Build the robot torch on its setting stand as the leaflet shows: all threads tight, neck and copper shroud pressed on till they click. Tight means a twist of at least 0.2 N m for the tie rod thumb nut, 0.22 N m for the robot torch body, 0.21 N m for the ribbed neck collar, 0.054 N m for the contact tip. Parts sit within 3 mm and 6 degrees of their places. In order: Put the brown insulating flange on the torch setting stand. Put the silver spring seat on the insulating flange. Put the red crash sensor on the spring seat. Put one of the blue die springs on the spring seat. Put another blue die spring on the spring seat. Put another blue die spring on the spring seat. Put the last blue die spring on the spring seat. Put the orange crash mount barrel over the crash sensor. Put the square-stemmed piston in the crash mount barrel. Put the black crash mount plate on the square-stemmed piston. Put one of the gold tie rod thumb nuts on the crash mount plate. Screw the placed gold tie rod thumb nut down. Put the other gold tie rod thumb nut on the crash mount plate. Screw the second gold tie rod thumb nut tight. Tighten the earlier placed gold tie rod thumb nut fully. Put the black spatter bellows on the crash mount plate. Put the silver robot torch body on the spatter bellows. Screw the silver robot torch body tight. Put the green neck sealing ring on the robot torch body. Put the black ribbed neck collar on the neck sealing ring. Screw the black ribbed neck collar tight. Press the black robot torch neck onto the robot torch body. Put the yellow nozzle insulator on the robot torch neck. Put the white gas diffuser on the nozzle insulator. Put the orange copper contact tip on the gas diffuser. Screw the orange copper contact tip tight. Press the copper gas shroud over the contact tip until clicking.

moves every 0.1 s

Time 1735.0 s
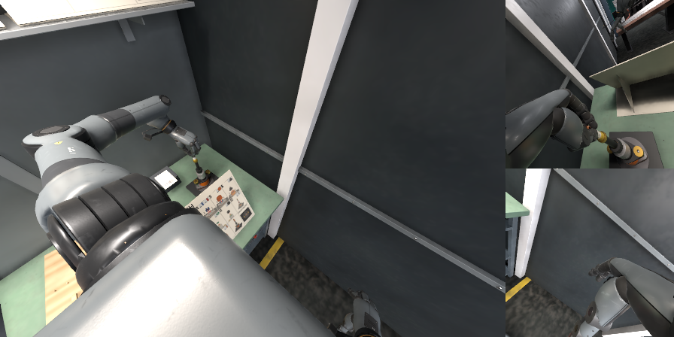C551 R576678242500600500564500576096t517487622i529606623m506607625r482607621e521602150 L430643385504600499401505515000t517462623i524448624m506445625r487459563e402563311 E540552

L500499500500503500500r500500497
L500499500500507500500r500500497
L500499500500509500500
L500499500500509500500m500508497r500499497
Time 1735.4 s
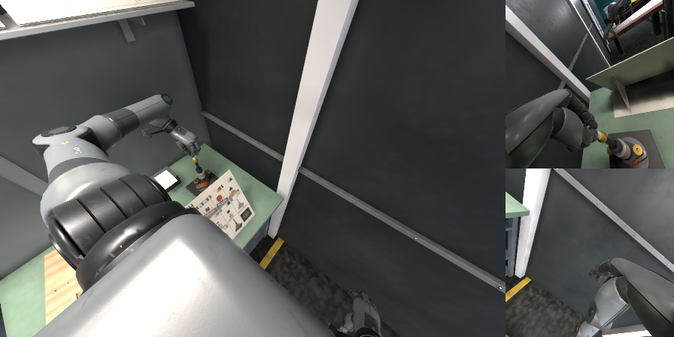C551 R576678242500600500564500576096t517487622i529606623m506607625r482607621e521602150 L430643385505600499403505525000t517462623i524448624m506445625r487459560e404565313 E540552

L500499500500508500500
L501499500500506500500
Lr500499498
hold
hold
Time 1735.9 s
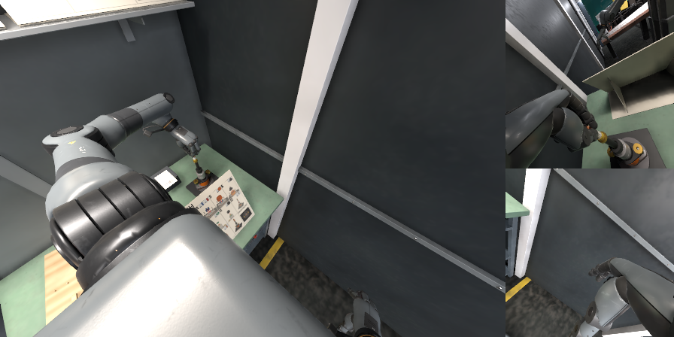C551 R576678242500600500564500576096t517487622i529606623m506607625r482607621e520602150 L430643385505600498405505532000t518463623i524448624m506446625r486458556e406566315 E540552

L500499499500503501500
L500499499500506501500
L500499500500507500500
L500499500500507500500
